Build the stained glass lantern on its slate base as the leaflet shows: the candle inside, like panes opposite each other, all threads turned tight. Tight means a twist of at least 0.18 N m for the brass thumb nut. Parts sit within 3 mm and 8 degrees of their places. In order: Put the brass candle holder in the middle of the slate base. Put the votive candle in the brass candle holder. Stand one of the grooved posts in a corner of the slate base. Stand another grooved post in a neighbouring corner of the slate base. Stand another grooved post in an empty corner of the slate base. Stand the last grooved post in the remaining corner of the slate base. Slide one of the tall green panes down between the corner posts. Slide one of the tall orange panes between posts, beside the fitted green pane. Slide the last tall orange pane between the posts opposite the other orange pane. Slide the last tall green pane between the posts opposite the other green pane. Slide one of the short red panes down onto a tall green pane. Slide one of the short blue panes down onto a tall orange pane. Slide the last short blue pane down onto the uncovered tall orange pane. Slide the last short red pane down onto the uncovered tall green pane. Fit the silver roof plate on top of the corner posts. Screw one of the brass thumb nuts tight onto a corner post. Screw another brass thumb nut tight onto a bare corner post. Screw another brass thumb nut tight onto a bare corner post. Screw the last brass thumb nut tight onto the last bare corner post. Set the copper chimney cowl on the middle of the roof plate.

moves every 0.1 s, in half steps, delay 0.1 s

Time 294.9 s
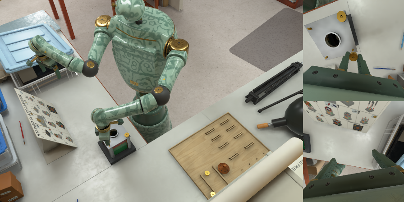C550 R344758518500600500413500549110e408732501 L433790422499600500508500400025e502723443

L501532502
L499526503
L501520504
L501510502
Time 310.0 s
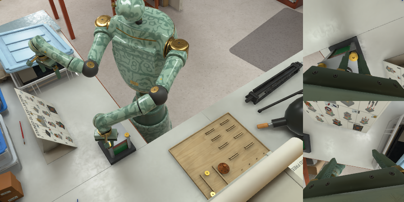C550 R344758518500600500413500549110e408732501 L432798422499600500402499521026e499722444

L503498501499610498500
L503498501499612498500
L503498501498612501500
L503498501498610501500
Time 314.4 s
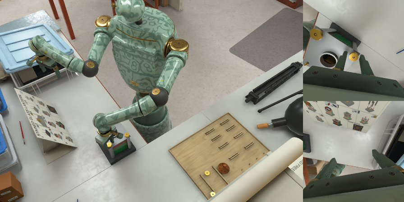C550 R344758518500600500413500549110e408732501 L432798422499600500462500408038e500726444

L501500502501402502500
L501500502500438500500
L500498500500478500500
L500498500500496500500
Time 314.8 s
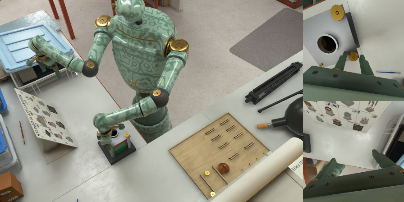C550 R344758518500600500413500549110e408732501 L432798422499600500508500400038e500727444

hold
L501500502500506500462
L501498502500532500500
L500498500500564500500
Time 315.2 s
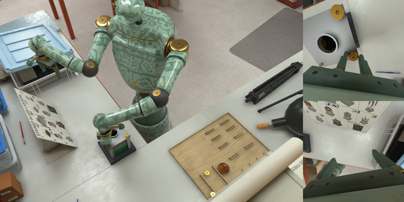C550 R344758518500600500413500549110e408732501 L432798422499600500499500400024e500727444

L500498500500590500500
L500498500500604500500
L500498500500610500500
L501498502498610501500
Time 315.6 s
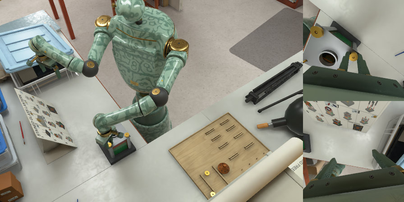C550 R344758518500600500413500549110e408732501 L432798422499600501432500427024e500725444

L501498502498610501500
L501498502500610500500
L501498502498610501500
L501498502498612501500
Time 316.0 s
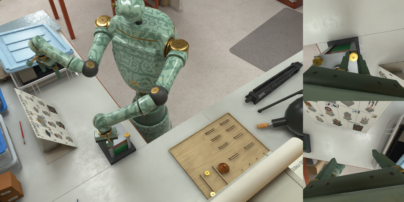C550 R344758518500600500413500549110e408732501 L432798422499600500400499500024e499723444

L503498501500612500500
L503498501500610500500
L503498501500610500500
L503498501498610501500
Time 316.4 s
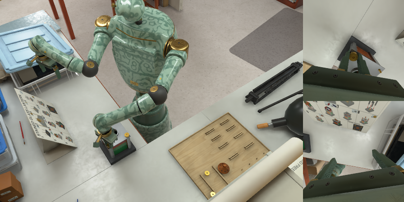C550 R344758518500600500413500549110e408732501 L432798422499600501432499574024e498722444

L503498501498610501500
L503498501499606498500
L503498501499586498500
L503498501499566498500
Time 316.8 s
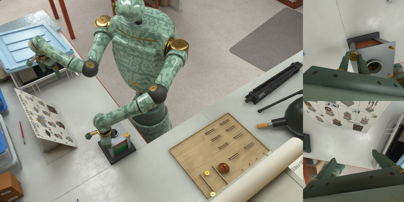C550 R344758518500600500413500549110e408732501 L432798422499600501501499600024e498721444

L503498501497554499500
L503498501497550499500
L503498501500550500500
L503498501500552500500
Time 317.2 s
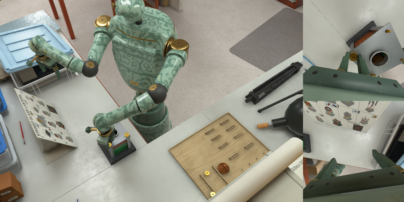C550 R344758518500600500413500549110e408732501 L432798422499600500539500592024e498720444

L504498499500552500500
L504498499499550498500
L503498501499550498500
L502498499500550500500
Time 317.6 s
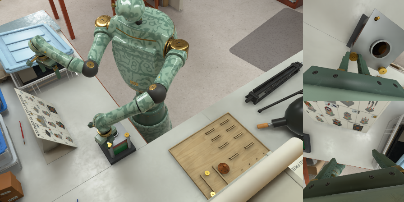C550 R344758518500600500413500549110e408732501 L432798422499600501571500571024e498720444

L502498499500552500500
L502498499498550501500
L502498499498536501500
L501498502500496500500
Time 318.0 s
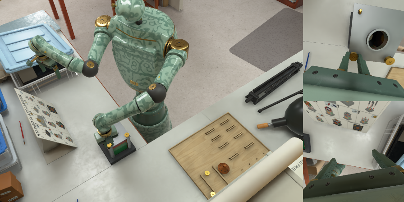C550 R344758518500600500413500549110e408732501 L432798422499600501590501544024e497719444

hold
hold
hold
hold
L500500500500518500500
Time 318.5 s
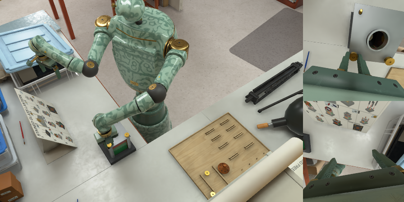C550 R344758518500600500413500549110e408732501 L432798422499600501587500549024e497719444

L500500500500534500500
L500500500500528500500
hold
hold
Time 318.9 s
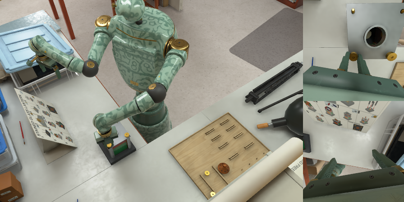C550 R344758518500600500413500549110e408732501 L432798422499600501594500535024e497719444

L500500500500504500516
hold
hold
L501498502
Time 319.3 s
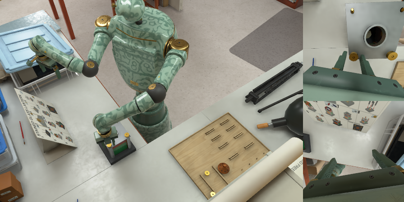C550 R344758518500600500413500549110e408732501 L432799422499600501594500533040e497719445

hold
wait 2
L500484500
L501466502
L501446502
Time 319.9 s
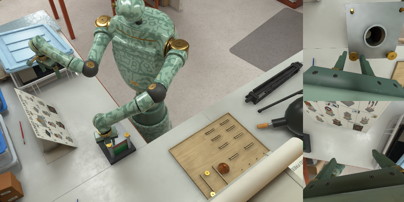C550 R344758518500600500413500549110e408732501 L432796422499600501594500533040e498717444

L500436500
L501446502
L501464502
L500482500
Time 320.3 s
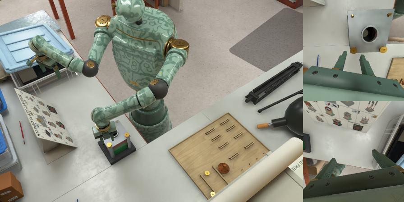C550 R344758518500600500413500549110e408732501 L432785422499600501594501533040e499710444

hold
L501498502
hold
B500500499
B501504491
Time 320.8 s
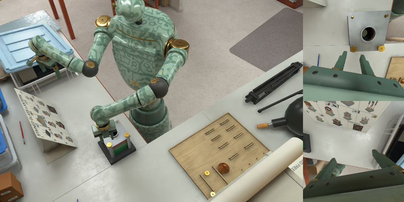C550 R344758518500600500413500549110e408732501 L432783423499600501594500533040e499710444

B503510475
B505517458
B506522446
B507525438
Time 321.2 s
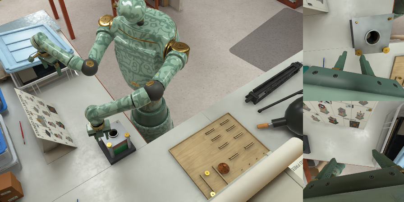C550 R345758529500600500419500559110e407732504 L422784424499600501597500522040e491710438

B508526435
B507524439
B506520449
B504516462
